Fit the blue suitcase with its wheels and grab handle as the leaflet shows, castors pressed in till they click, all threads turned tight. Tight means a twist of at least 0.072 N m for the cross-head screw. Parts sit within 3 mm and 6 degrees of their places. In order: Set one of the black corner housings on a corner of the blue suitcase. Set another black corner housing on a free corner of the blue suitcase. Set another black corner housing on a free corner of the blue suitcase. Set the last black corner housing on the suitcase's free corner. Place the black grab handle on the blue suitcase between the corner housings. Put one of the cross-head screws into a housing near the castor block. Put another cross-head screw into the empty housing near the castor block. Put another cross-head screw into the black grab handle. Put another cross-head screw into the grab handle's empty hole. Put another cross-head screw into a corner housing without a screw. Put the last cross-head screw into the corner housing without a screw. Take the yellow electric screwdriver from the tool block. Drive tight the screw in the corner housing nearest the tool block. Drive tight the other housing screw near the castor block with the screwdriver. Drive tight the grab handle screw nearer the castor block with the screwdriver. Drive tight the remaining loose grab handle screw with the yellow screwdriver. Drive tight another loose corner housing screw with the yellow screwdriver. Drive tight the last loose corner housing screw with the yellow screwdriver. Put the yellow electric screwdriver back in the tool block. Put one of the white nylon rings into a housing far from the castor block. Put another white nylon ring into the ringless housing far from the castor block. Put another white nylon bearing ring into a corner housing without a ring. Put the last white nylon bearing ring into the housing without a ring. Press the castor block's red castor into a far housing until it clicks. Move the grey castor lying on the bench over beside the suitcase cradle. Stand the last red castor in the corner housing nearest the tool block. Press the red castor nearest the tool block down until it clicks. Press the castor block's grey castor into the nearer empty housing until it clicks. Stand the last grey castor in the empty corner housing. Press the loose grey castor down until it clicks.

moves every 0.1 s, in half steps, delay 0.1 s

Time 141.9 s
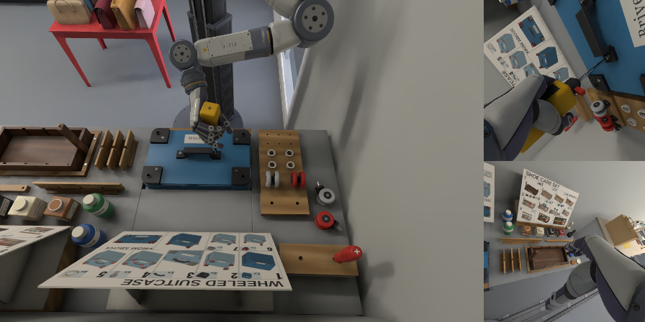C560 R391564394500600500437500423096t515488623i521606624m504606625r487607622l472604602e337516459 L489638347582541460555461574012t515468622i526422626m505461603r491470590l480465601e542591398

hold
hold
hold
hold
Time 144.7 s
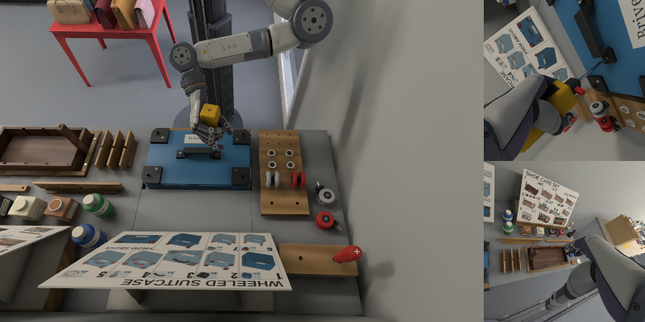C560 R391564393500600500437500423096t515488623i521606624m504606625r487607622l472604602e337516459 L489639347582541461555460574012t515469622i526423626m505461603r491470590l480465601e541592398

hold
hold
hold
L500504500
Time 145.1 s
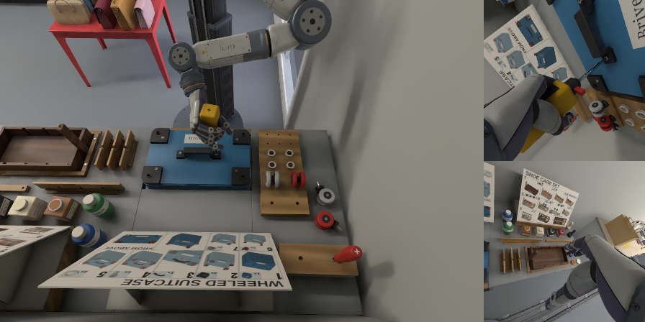C560 R391564393500600500437500423096t515488623i521606624m504606625r487607622l472604602e337516459 L489639347583540462554460574012t516468622i525423626m505461603r491470590l480465601e541593398

L500498500502502501500
L500494500500500500500
L499494502499496502500
L500492504499494502500
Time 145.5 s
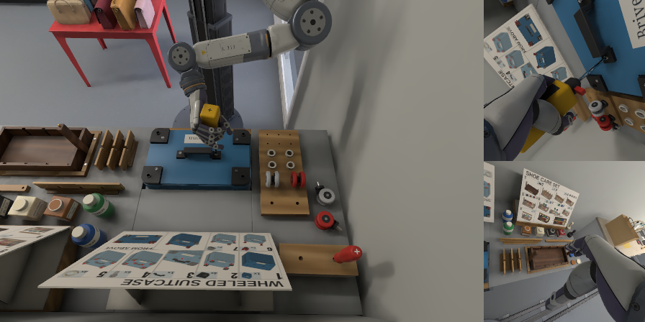C560 R391564393500600500437500423096t515488623i521606624m504606625r487607622l472604602e337516459 L489639347583541463553459574011t516468622i525422626m505461603r491470590l480465601e541593398

L500490504499492502500
L499490502
L500492500
hold
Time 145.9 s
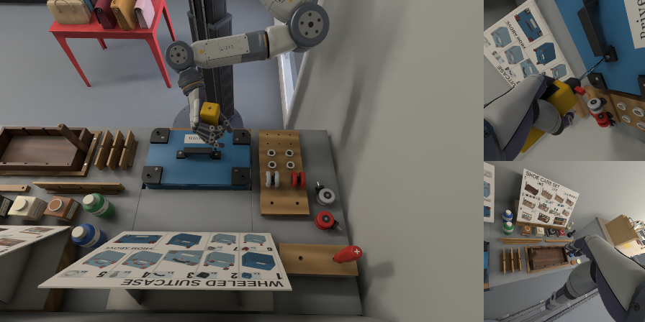C560 R391564393500600500437500423096t515488623i521606624m504606625r487607622l472604602e337516459 L489637347585541466550460577012t516468622i526422626m505461603r491470590l480465601e540595398

hold
hold
hold
L499496502
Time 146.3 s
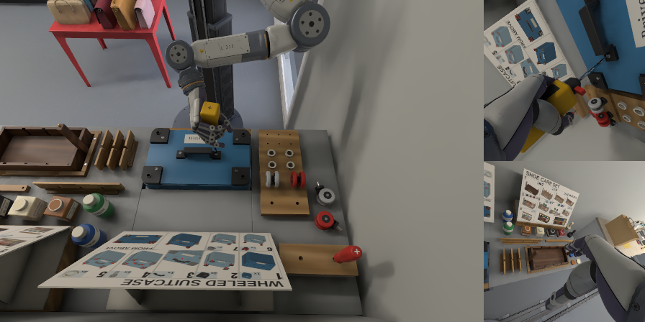C560 R391564393500600500437500423096t515488623i521606624m504606625r487607622l472604602e337516459 L490637347585541466550460577012t516468622i526422626m505461603r491470590l480465601e540594398

L497486501
L494454499
L483422499502504501500
L457414498502514501500
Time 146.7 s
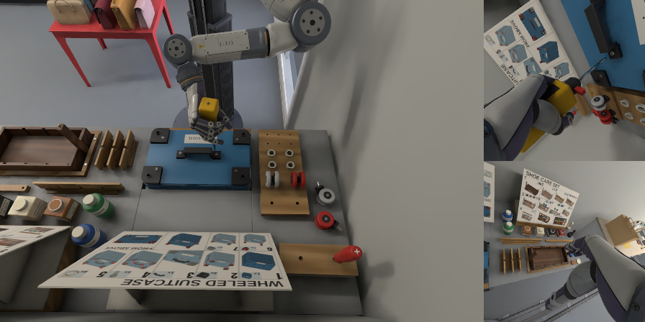C560 R391564393500600500437500423096t515488623i521606624m504606625r487607622l472604602e337516459 L489631347585541466550460577012t516468622i526422626m505461603r491470590l480465601e540593397

L427430497500524500500
L403460495500532500500
L397492494500534500500
L406530494502532501500
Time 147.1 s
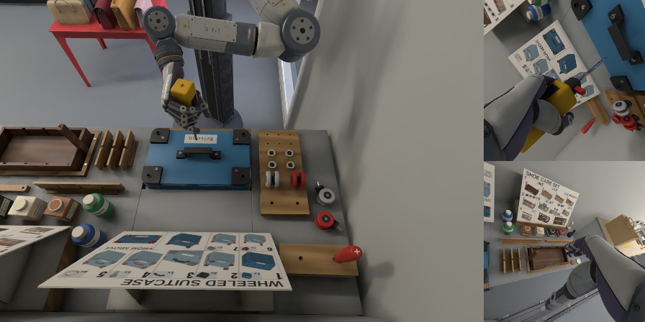C560 R391564393500600500437500423096t515488623i521606624m504606625r487607622l472604602e337516459 L473619346577541451563460566012t516468622i526422626m505461603r491470590l480465601e533595391

L423558495499526502500
L454570499499516502500
L481566502
L497548503502502501500
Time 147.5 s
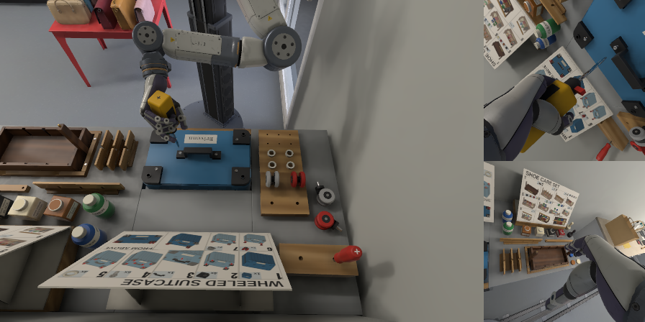C560 R391564393500600500437500423096t515488623i521606624m504606625r487607622l472604602e337516459 L459630344569540440572460556012t516468622i526422626m505461603r491470590l480465601e524604391

L500526500
L500510500
hold
hold
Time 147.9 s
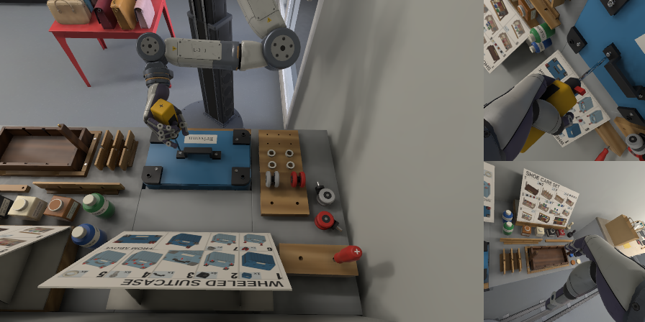C560 R391564393500600500437500423096t515488623i521606624m504606625r487607622l472604602e337516459 L459636345569541440572459556012t516468622i526422626m505461603r491470590l480465601e524606393

hold
L499504502
L497508503499502502500
L497510503
L499510502
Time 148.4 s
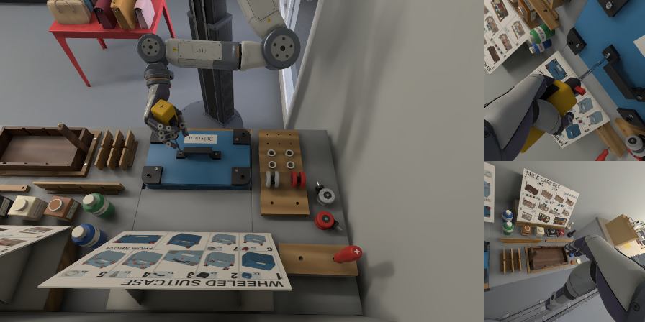C560 R391564393500600500437500423096t515488623i521606624m504606625r487607622l472604602e337516459 L458637345568541439573460555012t516468622i526422626m505461603r491470590l480465601e524606393

L500512500
L500514500
L499514502
hold
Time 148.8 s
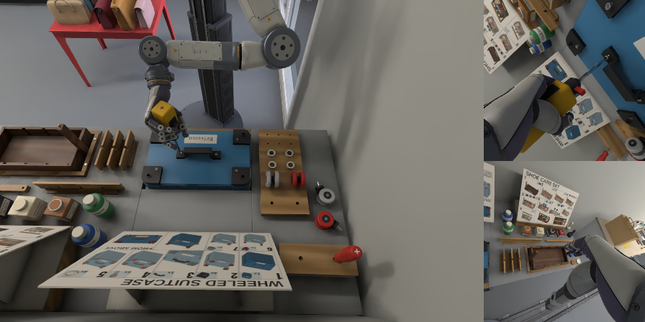C560 R391564394500600500437500423096t515488623i521606624m504606625r487607622l472604602e337516459 L459638345568541439573461556012t515468622i526423626m505461603r491470590l480465601e524606394

hold
hold
hold
hold
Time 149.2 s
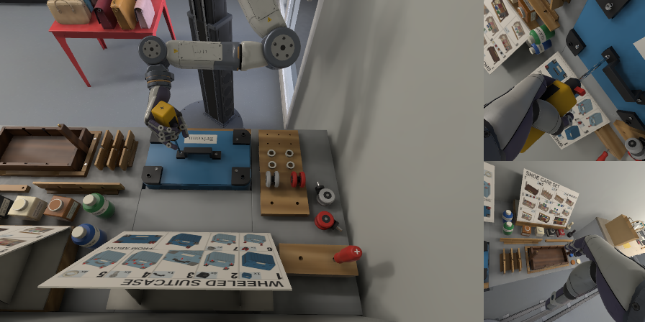C560 R391564393500600500437500423096t515488623i521606624m504606625r487607622l472604602e337516459 L458638345568541439573461555012t515468622i525423626m505461603r491470590l480465601e524606394

hold
L499512502
hold
hold
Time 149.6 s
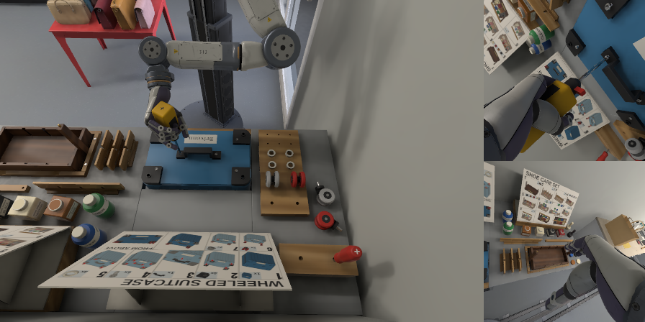C560 R391564393500600500437500423096t515488623i521606624m504606625r487607622l472604602e337516459 L458638345568541439573461556012t515469622i525423626m505461603r491470590l480465601e524606394

hold
L499512502
hold
L499512502
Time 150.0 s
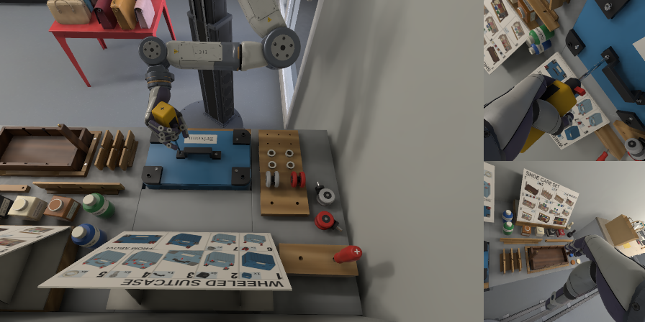C560 R391564393500600500437500423096t515488623i521606624m504606625r487607622l472604602e337516459 L459638345568541439573461555012t515469622i525423626m505461603r491470590l480465601e524606394

hold
L499512502
hold
L499512502
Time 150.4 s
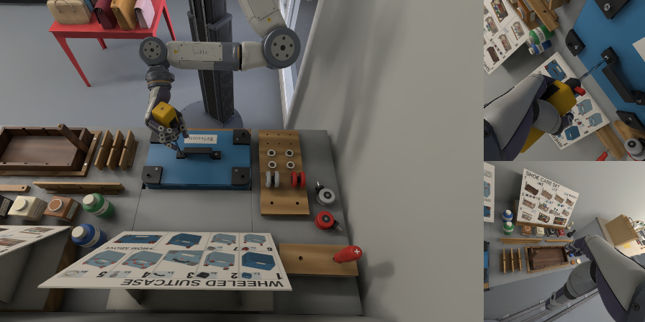C560 R391564393500600500437500423096t515488623i521606624m504606625r487607622l472604602e337516459 L459638345568541439573461555012t515469622i525423626m505461603r491470590l480465601e524606394

L499514502
hold
hold
hold
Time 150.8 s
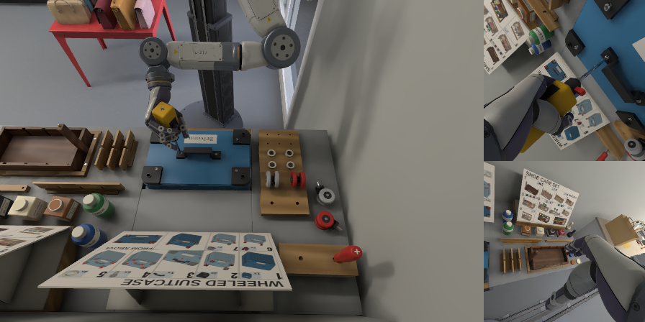C560 R391564394500600500437500423096t515488623i521606624m504606625r487607622l472604602e337516459 L459639345568541439573461555012t515469622i525423626m505461603r491470590l480465601e524606394

hold
hold
hold
hold
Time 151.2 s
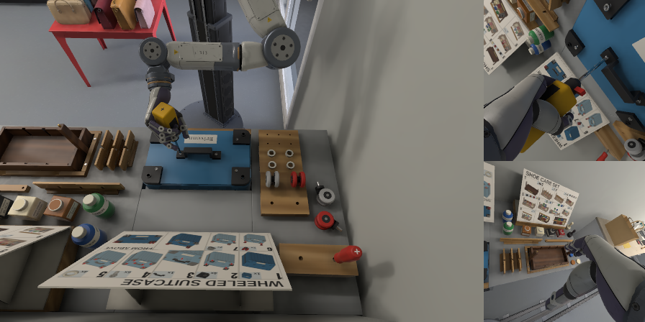C560 R391564393500600500437500423096t515488623i521606624m504606625r487607622l472604602e337516459 L459639345568541439573461555012t515469622i525423626m505461603r491470590l480465601e524606394

hold
hold
hold
hold
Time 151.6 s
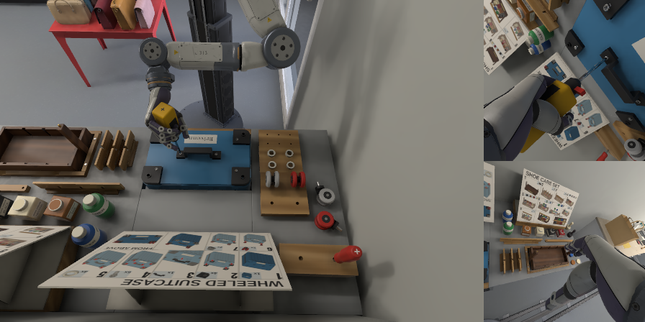C560 R391564393500600500437500423096t515488623i521606624m504606625r487607622l472604602e337516459 L459639345568541439573461555012t515469622i525423626m505461603r491470590l480465601e524606394

hold
hold
L499512502
hold
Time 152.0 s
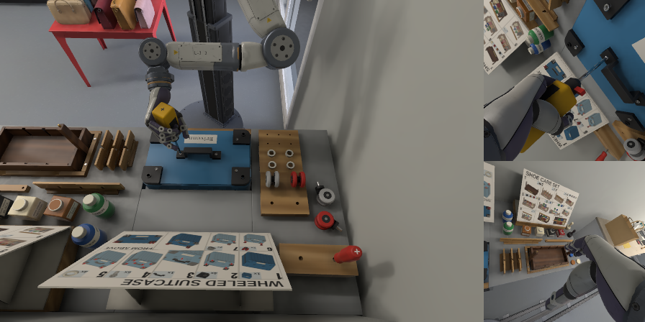C560 R391564393500600500437500423096t515488623i521606624m504606625r487607622l472604602e337516459 L459639345568541440573461556012t515469622i525423626m505461603r491470590l480465601e524607394

hold
hold
hold
hold
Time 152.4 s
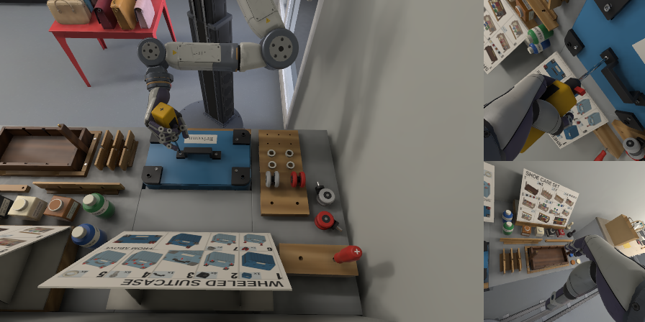C560 R391564394500600500437500423096t515488623i521606624m504606625r487607622l472604602e337516459 L458639345569541440572460557011t516468622i525423626m505461602r491470590l480465601e523607394

L502506501
L502498501500504500500
L500496500500500500500
L501494503500496500500
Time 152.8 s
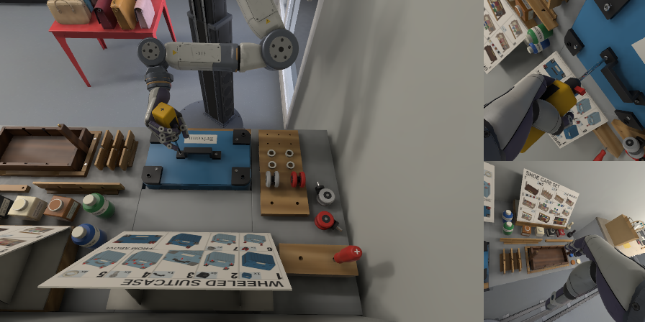C560 R391564393500600500437500423096t515488623i521606624m504606625r487607622l472604602e337516459 L459639345570541441572460557011t516468622i525422626m505461603r491470590l480465601e523607394

L501492503500494500500
L501492503499494502500
L499492502502496501500
L499492502502498501500
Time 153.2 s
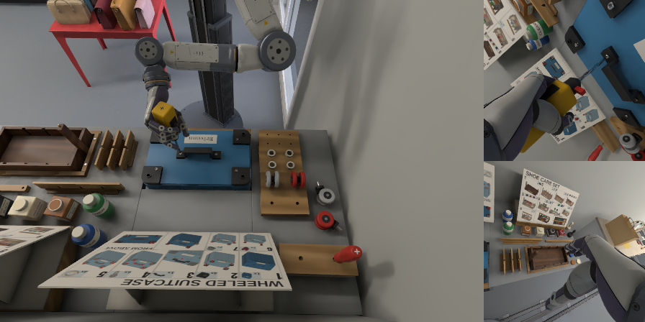C560 R391564393500600500437500423096t515488623i521606624m504606625r487607622l472604602e337516459 L459638345572540444569460560011t516468622i525422626m505461603r491470590l480465601e522608394

hold
hold
L500498500
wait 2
L500496500
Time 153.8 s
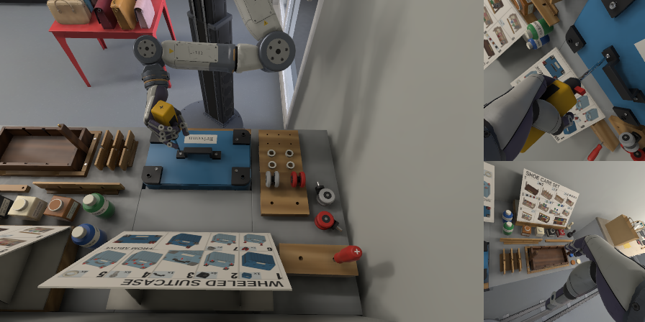C560 R391564393500600500437500423096t515488623i521606624m504606625r487607622l472604602e337516459 L459637345572541444569460560011t516468622i525422626m505461603r491470590l480465601e521608394

L496492505500502500500
L476482520500514500500
L449474538500528500500e492500490
L435478549502536501500
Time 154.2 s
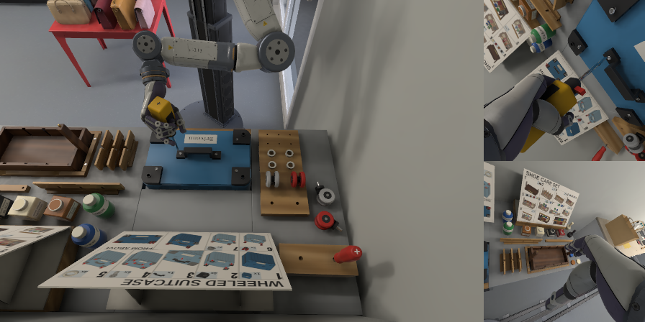C560 R391564393500600500437500423096t515488623i521606624m504606625r487607622l472604602e337516459 L456635347569540440573460556011t516468622i525422626m505461603r491470590l480465601e521608393

L433490550502536501500
L442502544502532501500
L456508533499524502500
L476512518499514502500
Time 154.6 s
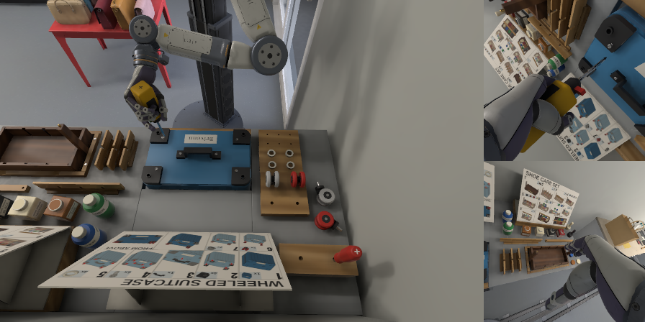C560 R391564393500600500437500423096t515488623i521606624m504606625r487607622l472604602e337516459 L442633356553541425584460537011t516468622i525422626m505461603r491470590l480465601e518610393

L492514507502506501500
L500510500
hold
L500500500
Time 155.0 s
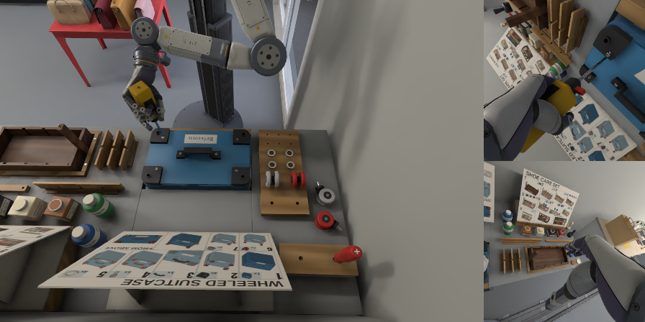C560 R391564393500600500437500423096t515488623i521606624m504606625r487607622l472604602e337516459 L440635358549541423585460533011t516468622i525422626m505461603r491470590l480465601e517611394

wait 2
L499498502499502502500
L497498503497502501500
L497500503
L498502504
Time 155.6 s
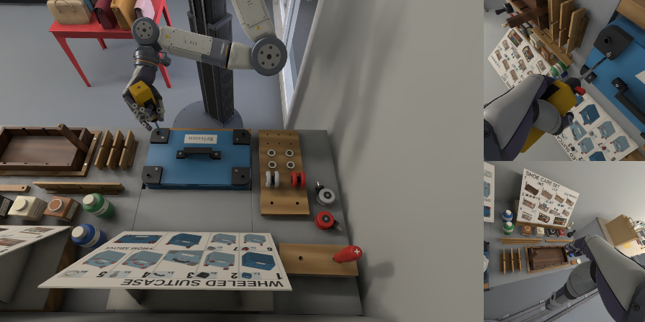C560 R391564393500600500437500423096t515488623i521606624m504606625r487607622l472604602e337516459 L440635358548540422586460533011t516468622i525422626m505461603r491470590l480465601e517611394

L499502502
hold
hold
hold
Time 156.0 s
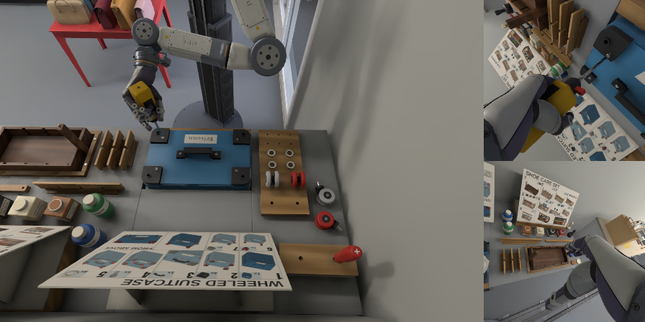C560 R391564393500600500437500423096t515488623i521606624m504606625r487607622l472604602e337516459 L440636358548540422586460533011t516468622i525422626m505461603r491470590l480465601e517611394

L500500500
L500502500500502500500
L499506502
L499510502
L499514502
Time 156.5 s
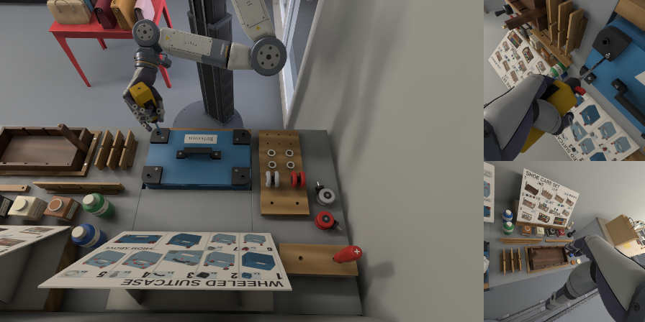C560 R391564393500600500437500423096t515488623i521606624m504606625r487607622l472604602e337516459 L440637358548539422586460533011t516468622i525422626m505461603r491470590l480465601e518611394

L499514502
L502514501500500500500
hold
hold
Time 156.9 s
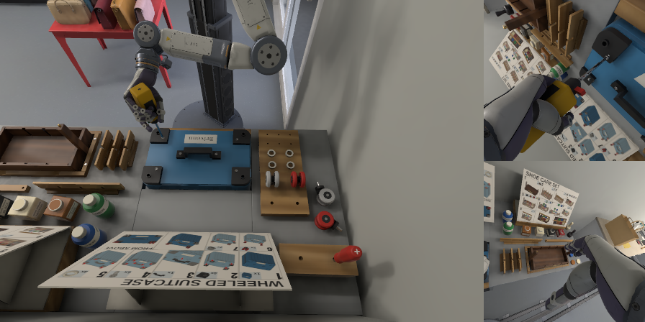C560 R391564394500600500437500423096t515488623i521606624m504606625r487607622l472604602e337516459 L440638358548539421586461533011t515468622i525423626m505461602r491470590l480465601e518611395

hold
hold
hold
hold
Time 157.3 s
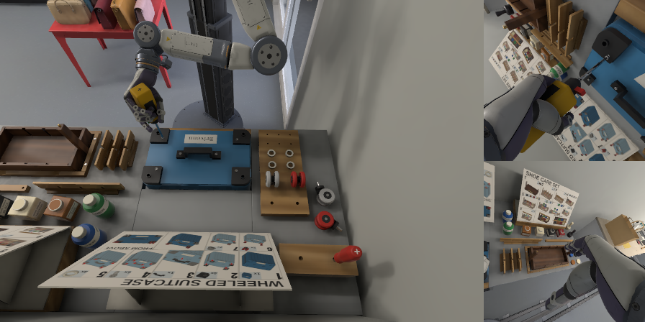C560 R391564394500600500437500423096t515488623i521606624m504606625r487607622l472604602e337516459 L440638358547540422586461532011t515468622i525423626m505461602r491470590l480465601e518611395

hold
hold
hold
hold
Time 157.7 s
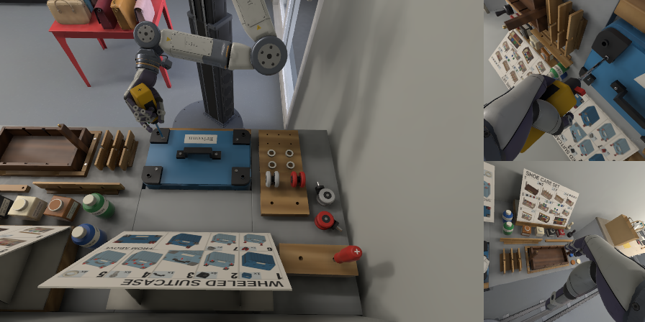C560 R391564393500600500437500423096t515488623i521606624m504606625r487607622l472604602e337516459 L440638358548540422586461533011t515468622i525423626m505461602r491470590l480465601e518611395

L500512500
hold
hold
L500512500
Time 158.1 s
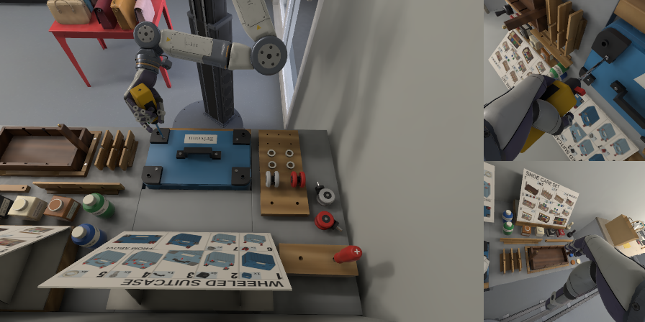C560 R391564394500600500437500423096t515488623i521606624m504606625r487607622l472604602e337516459 L440638358548540422586461533011t515468622i525423626m505461602r491470590l480465601e518611395

hold
hold
L500512500
hold
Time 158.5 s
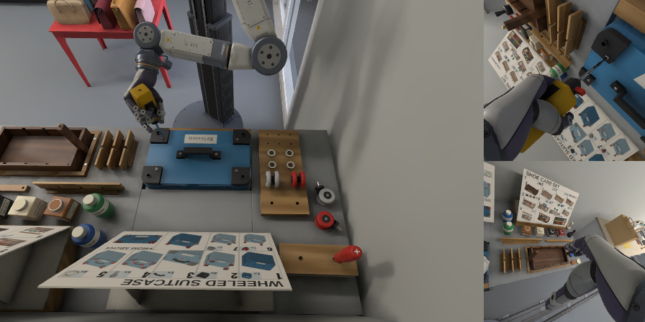C560 R391564393500600500437500423096t515488623i521606624m504606625r487607622l472604602e337516459 L440638358548540422586461532011t515468622i525423626m505461602r491470590l480465601e518611395

hold
L502512501
hold
L500512500
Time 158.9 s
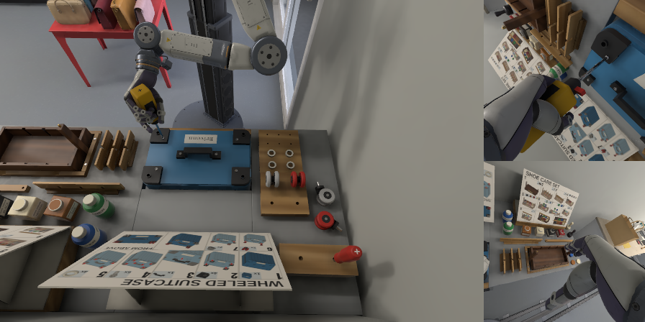C560 R391564393500600500437500423096t515488623i521606624m504606625r487607622l472604602e337516459 L440638358548540422586461532011t515468622i525423626m505461602r491470590l480465601e518612395

L500512500
hold
hold
hold
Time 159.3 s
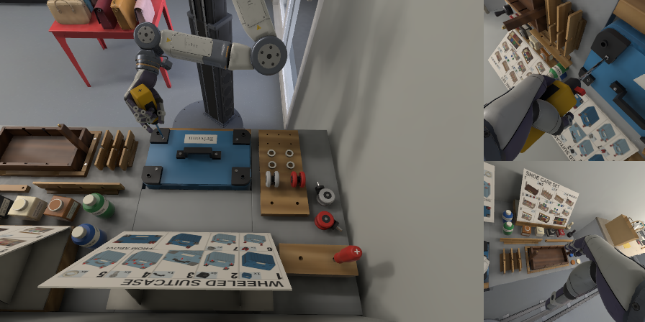C560 R391564393500600500437500423096t515488623i521606624m504606625r487607622l472604602e337516459 L440639358548540422586461532011t515468622i525423626m505461602r491470590l480465601e518612395

hold
hold
hold
hold
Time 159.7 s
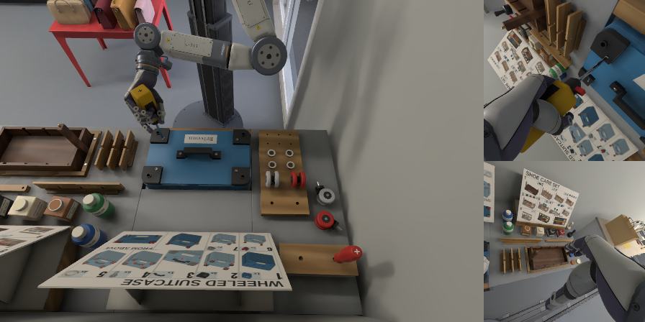C560 R391564393500600500437500423096t515488623i521606624m504606625r487607622l472604602e337516459 L440639358548540422586461533011t516468622i525423626m505461602r491470590l480465601e518612395

hold
hold
hold
hold
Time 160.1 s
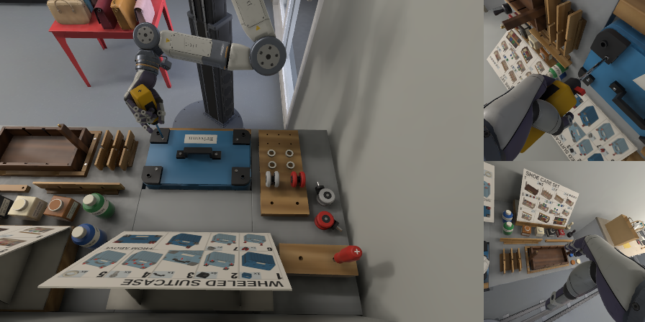C560 R391564393500600500437500423096t515488623i521606624m504606625r487607622l472604602e337516459 L440639358548540422586461533011t516468622i525423626m505461602r491470590l480465601e517612395

hold
L500504500
L500498500
L502496501500500500500
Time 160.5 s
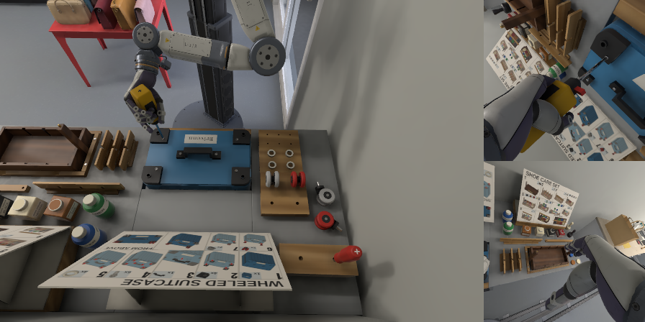C560 R391564393500600500437500423096t515488623i521606624m504606625r487607622l472604602e337516459 L440639358549540422585461534011t516468622i525423626m505461602r491470590l480465601e517612395

L502494501500496500500
L501492503500494500500
L501490503499492502500
L501490503
